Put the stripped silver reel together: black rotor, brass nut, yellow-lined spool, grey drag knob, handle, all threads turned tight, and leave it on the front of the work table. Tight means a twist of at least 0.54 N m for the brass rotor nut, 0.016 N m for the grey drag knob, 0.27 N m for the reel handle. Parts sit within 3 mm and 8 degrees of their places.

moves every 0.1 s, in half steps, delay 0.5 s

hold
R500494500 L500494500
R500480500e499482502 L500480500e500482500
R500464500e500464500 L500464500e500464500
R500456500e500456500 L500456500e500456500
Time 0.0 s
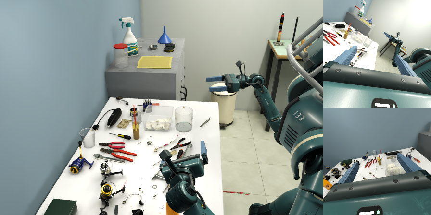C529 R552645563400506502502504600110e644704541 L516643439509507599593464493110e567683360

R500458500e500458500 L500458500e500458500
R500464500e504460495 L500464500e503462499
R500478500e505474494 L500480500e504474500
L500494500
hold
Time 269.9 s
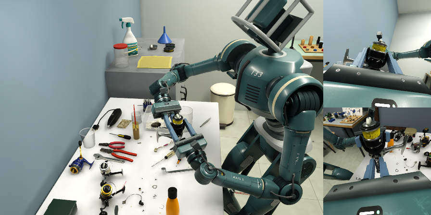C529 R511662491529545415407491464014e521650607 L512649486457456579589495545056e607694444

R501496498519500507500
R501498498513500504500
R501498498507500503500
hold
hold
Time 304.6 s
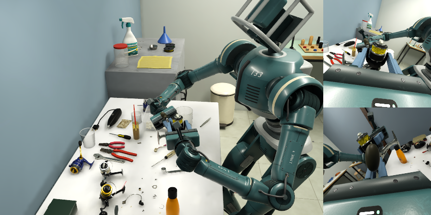C529 R510660492533495406421554470008e527659610 L513650486488502599599494512056e588676421

hold
R500504500513498464500
R499506502523498433500
R499504502516498452500
R497500501506500483500
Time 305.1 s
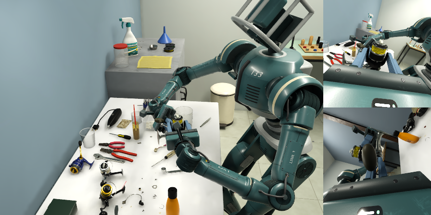C529 R509661491532495405453586479008e526656610 L513650486488501599599494512056e588676421

hold
hold
R500500500501500489500
R502500501504500482500
hold
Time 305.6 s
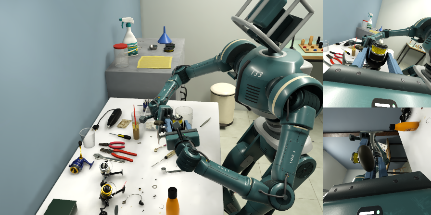C529 R509662491532495405483598489010e524653610 L513650486488502599599493512056e588676421

R500500500501500494500
hold
hold
hold
hold
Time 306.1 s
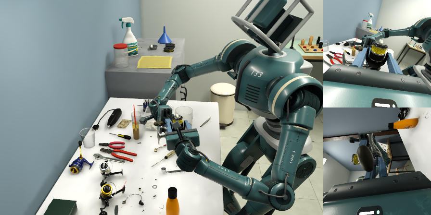C529 R510662491532496405489599492010e524653611 L513650486488502599599493512056e588676421

hold
R500498500497500501500
R500498500494500508500
R500498500491500518500
R502498501490502526524
R502498501489502528500e502504501
R502498501490502526500
R500498500493500519500
R500500500497500510500
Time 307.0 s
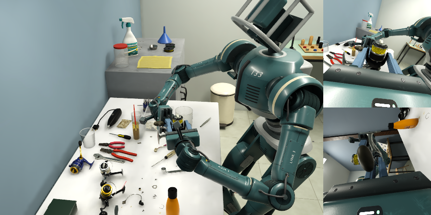C529 R509662491532495405485598490010e524654610 L513650486489502599599494511056e588676421

R499500502
R499500506
R493500523 L500500500501500498500
R486502542 L500500500499500497500
R478502565 L499500502496500494500
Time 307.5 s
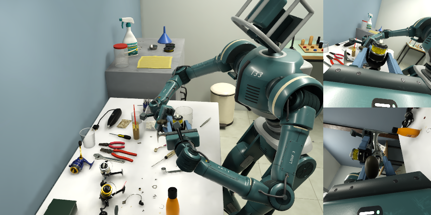C529 R510661491532495405465592483034e525654611 L513650486489502599599494511056e588676421

R472500577502502501520 L499498502494500490500
R471484575507510508500 L500498500494500490500
R473464560515518516500 L500500500494500490500
R477440538527530526500 L500500500494500488500
R482428520536538531500 L500500500495498491500
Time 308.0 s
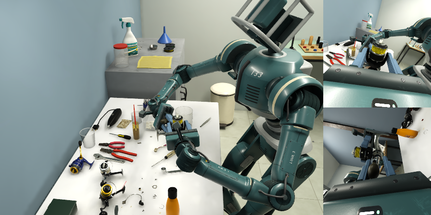C529 R508662498532495405464592483034e528653617 L513650486489503599599493512056e588676420

R490438506531534528500e509412533 L500500500496498494500
R497456496525526523500e502432514
R500468491523520517500e496434505 L500498500499500497500
R501468489523520517500e493428497
R506474483523518517500e488424488
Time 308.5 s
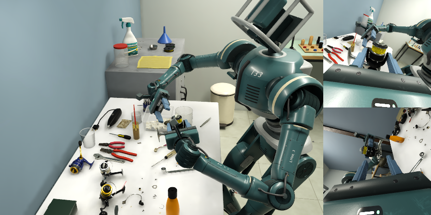C529 R500652514513514402449586505054e533635633 L513650486489510599598483512056e587673418

R510480478522518515500e484418473 L500500500
R511484477522518515500e482438469
R512482475522516515500
R516482468525518517500
R530480446534524521500
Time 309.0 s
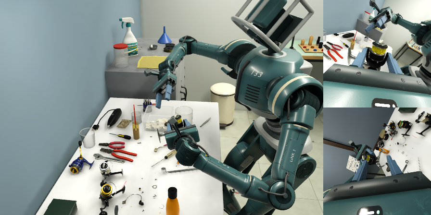C529 R500641513486537408438569538054e532615634 L513650486489512599597481513056e587672417

R546478427541530526500
R550486424539528525500
R539496437532520517500
R523510458520512509500
R506520474511506505500
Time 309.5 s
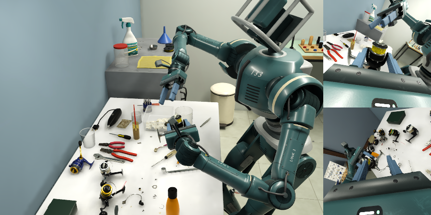C529 R505636505465553423437548562054e523600618 L513650486489512599597481513056e586672417

R493526483
R488528488
R487530489500500500500
R489526490
R493520492
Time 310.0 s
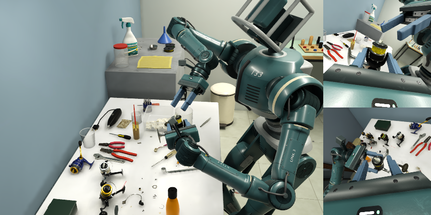C529 R514635488442564449446517582054e518586583 L513650486489512599597481513056e587672417

R495510496
hold
R500502500
hold
hold
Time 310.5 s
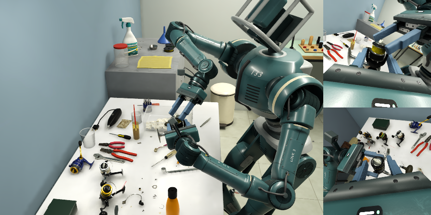C529 R511643484442564450446516583054e516591580 L513650486489512599597481513056e587672417

R500498500500500500460
R500498500500500500460
R500500500500500500460
R502500501500500500460
hold
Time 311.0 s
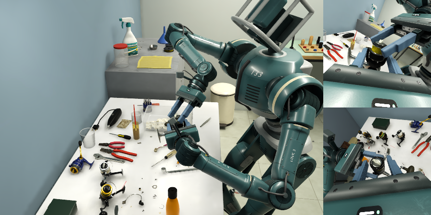C529 R511644484442564450446516583054e516591580 L513650486489512599597481513056e587672417

hold
R500500500
hold
hold
hold
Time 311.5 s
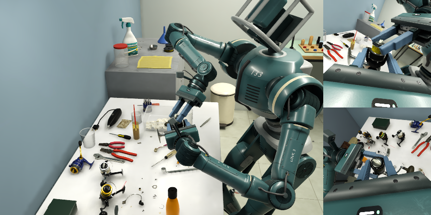C529 R511644484442564450446516583037e516591580 L513650486489512599597481513056e587672417

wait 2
Re497510501
Re487540500
Re479562503
Re480572499
R502502501e483576499
Re487570498
Re492570494 L500498500500500500500
Re494574488
Re500564487
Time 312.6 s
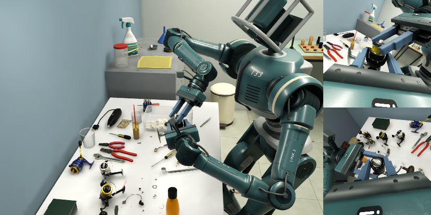C529 R511643484442564450446516583037e512603580 L513650486489512599597481513056e587672417

hold
hold
hold
hold
L498500499500500500522
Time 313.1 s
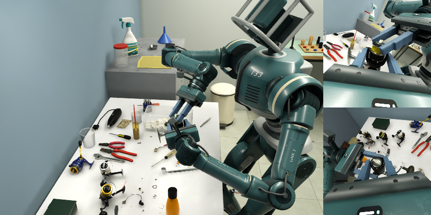C529 R511643484442564450447516583037e510622578 L513650486489512599597481513056e586672417

hold
L500500500
hold
hold
L501500494
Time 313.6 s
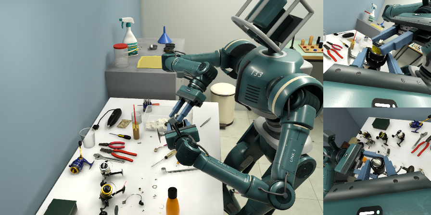C529 R511644484442564450447516583037e510623578 L513650486489512599597481513059e586672417

L503498484
L505496467
L505496452
R503506493500494500500 L508492442
R508516484501488498500 L511486434
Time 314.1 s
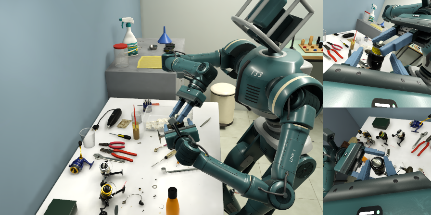C529 R511644484442564450446516583037e510623578 L513650486489512599597481513078e586672417

R515532469499478497500 L516480434
R522548453497466496500 L524472432
R529558445497458496500 L526466431
R535560441496454498500 L529462430
R541560442494452499500 L530462432
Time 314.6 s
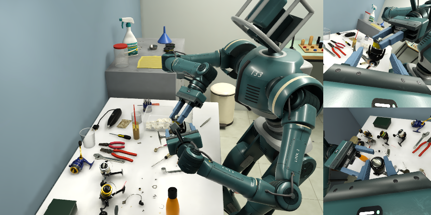C529 R511646482444565448443516581037e510624578 L515648472489512599597481513078e590669412

R545560444492450498500 L529464434
R546558446491448500500 L522472449
R548556450488446503500 L515480465
R547552458486450502500e503512488 L509488482
R541548466486458502500e501500485 L503496493
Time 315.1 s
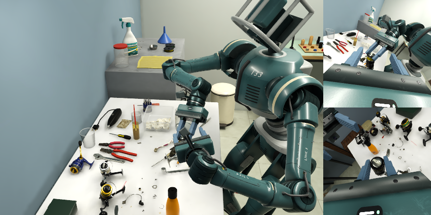C529 R520661467471564429417520552037e511635577 L522638452489512599597481513078e596662405

R526544479490472502500
R514542489495484502500
R506540496498492499500
R502538501
R500532500
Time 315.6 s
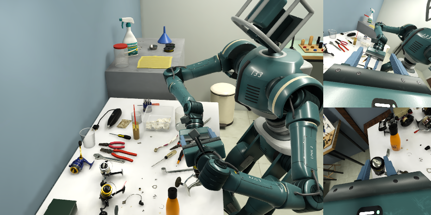C529 R532676454506555416403521507037e513641574 L526634444489512599597481513078e599658402

R500520500
R500510500
hold
hold
hold
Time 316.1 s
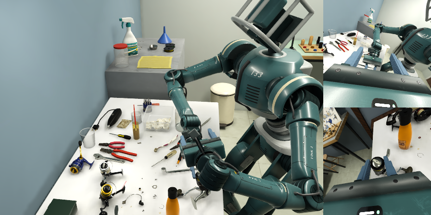C529 R533687453512553416402521499037e514645572 L526634444489512599597481513078e598658402

hold
R501498503
R501496503
hold
hold
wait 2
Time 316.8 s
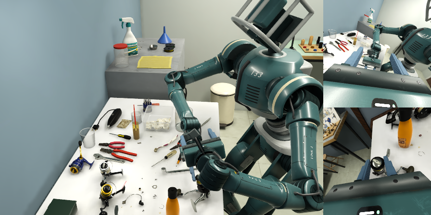C529 R533689453512553416402521499037e514646572 L526634444489512599597481513078e598658402

hold
hold
R500502500
R500506500
R500508500
R500508500
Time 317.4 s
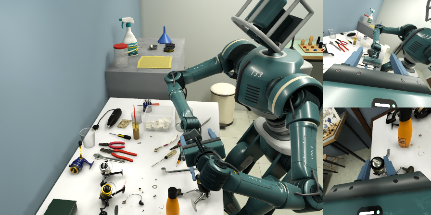C529 R533688453512553416402521499037e514646572 L526634444489512599597481513078e598658402

R500512500
R500514500
R500514500
R500514500
R500496500500500500500
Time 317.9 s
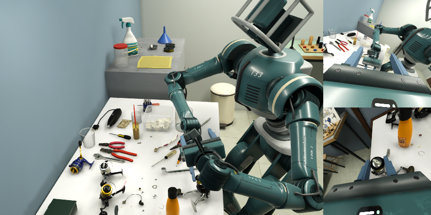C529 R533689453512552416402521499037e515647572 L526634444489512599597481513078e598658402

R500496500502500501500
hold
hold
hold
hold
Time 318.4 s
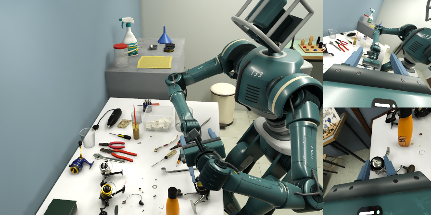C529 R533691453512552415402521499037e515648573 L526634444489512599597481513078e598658402

hold
hold
hold
R500498500500500500511
hold
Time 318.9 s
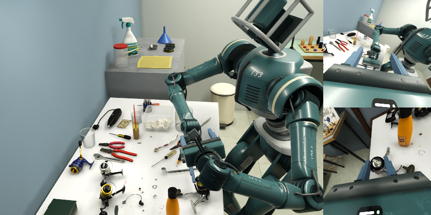C529 R533691453512552416402521499037e515648572 L526634444489512599597481513078e598658402

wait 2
R499502502501500498514
R501500503
R500496504
R499492511
R497484516
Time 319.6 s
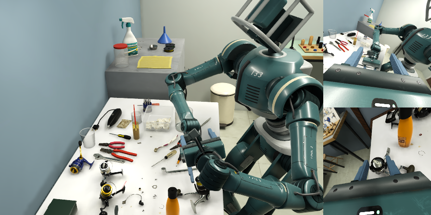C529 R533690453512552416402521499048e515648572 L526634444489512599597481513078e598658402

R495474524
R494466531
R494460535
R495454538
R494450539e491460542
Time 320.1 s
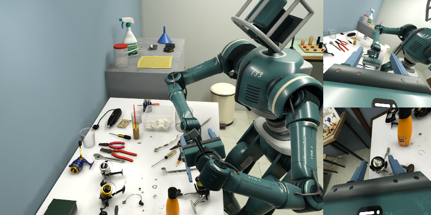C529 R533689455512553416402521499062e514646575 L526634444489512599597481513078e598658402

R494454535e493462532
R497466525e496472527
R498482513e498482514
R500492504
hold
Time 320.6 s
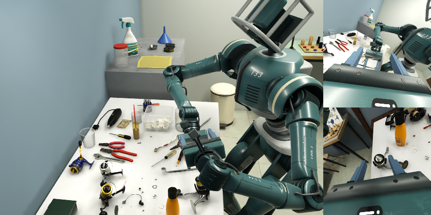C529 R532678464512553416402521499062e512639585 L526634444489512599597481513078e598658402

hold
hold
hold
hold
R498502499
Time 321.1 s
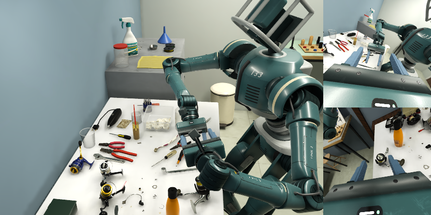C529 R531672469512553416402521499062e512634589 L526634444489512599597481513078e598658402

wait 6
R494492513499502502466
R486482529497506501500 L501502503499500502460
R475468552498510499500 L504510515493502505460
R466458570498510499500 L506520529484504510460
R462448579497512501500e520458587 L510536553473508520500
R460442583497514501500e528454593 L516552574464514529500
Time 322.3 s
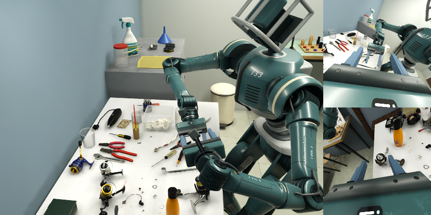C529 R531671470512553416402521499057e512634590 L526634444489512599597481513078e598658402

R459440582497516501500e536458591 L520562583457518535500
R458438579496516500500 L522566584451522537500
R459434576496516500500 L522566579452526535500
R458430573496516500500 L524568576451530534500
R458426569496518500500 L524568569450534531500
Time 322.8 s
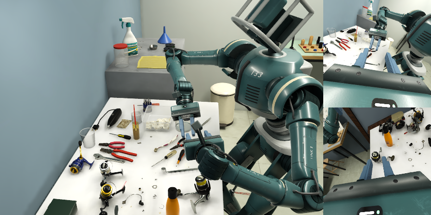C529 R522659489502550414403521510028e517626611 L528641455492530595600498509040e599660403

R457422562496518500500 L523566562450538530500
R461420554496518500500 L522564555452542526500
R464422547494518499500 L524562551454544522500
R473440534496514500500 L524558547454546518500e428490534
R482460520497510501500 L523556544453548515500e420466528
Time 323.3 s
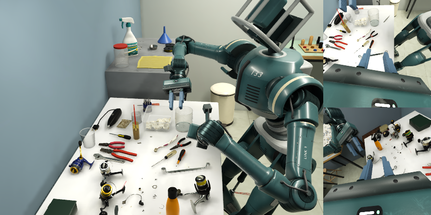C529 R510640510487547412405521525028e531618632 L535660477498569573593529475036e592661406

R491482509 L522550537455548512500e415448530
R496494503e505492503 L523550535457548506500e413440538
L520552527464542501500e428448539
L514554518473530500500e451464534
L509558509487516500500e482494520
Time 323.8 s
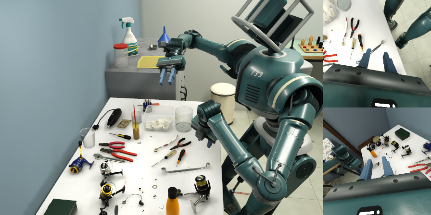C529 R502622521475543413410522537028e538615639 L541677492505594535565523428036e573659415

L503560504496506500500e503514508
L502546501
L502530501
L500516500
hold
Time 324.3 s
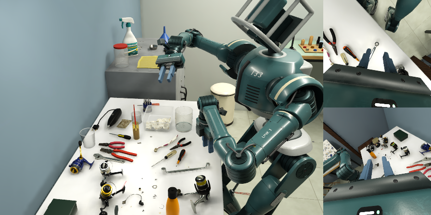C529 R502622522474543413410522538028e539614639 L546692499508600503536500407036e557648424

hold
hold
hold
hold
hold
